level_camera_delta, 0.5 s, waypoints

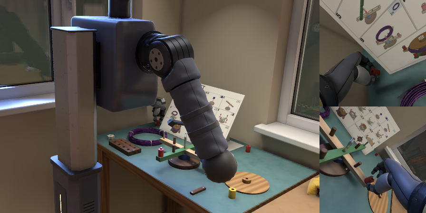R 216 560 1294, 25 97 7, 49 -19 85, 20, tips 15 22 124, 15 71 125, 6 43 74, -10 40 66, -21 39 59. L 13 628 1844, -10 99 10, -67 0 -74, 6, tips 15 -31 124, 16 -62 126, 6 -44 66, -9 -40 58, -21 -40 53. Base. Camera 658, 1 28 96, 100 -4 0

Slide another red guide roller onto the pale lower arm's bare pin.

R538459540506503500499t500501500i500499500m500500500r500500499l499500500 L500431462499506500494t501489497i501511497m500499497r499498498l500499498 B500500500
